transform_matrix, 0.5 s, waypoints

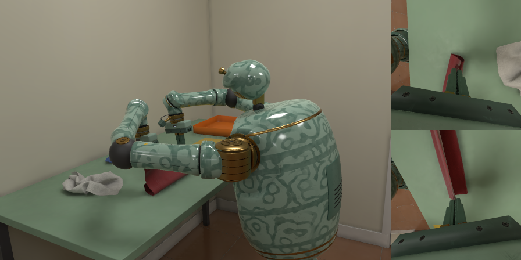R 530 -128 109, -14 -1 -99, 99 0 -14, 2. L 528 110 109, -14 0 -99, 99 0 -14, 2. Base. Camera -292 1060 548, 52 -82 -24, -85 -52 -5
right matrix: -0.004 0.991 -0.135 0.530 1.000 0.002 -0.013 -0.128 -0.012 -0.135 -0.991 0.109; gripper: 0.002
left matrix: -0.001 0.990 -0.144 0.528 1.000 0.001 0.001 0.110 0.001 -0.144 -0.990 0.109; gripper: 0.002
base: 0.000 0.000 0.000

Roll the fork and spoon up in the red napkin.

right matrix: -0.006 0.976 -0.219 0.574 1.000 0.004 -0.010 -0.129 -0.009 -0.219 -0.976 0.087; gripper: 0.000
left matrix: 0.000 0.974 -0.225 0.569 1.000 0.001 0.002 0.111 0.002 -0.225 -0.974 0.087; gripper: 0.000
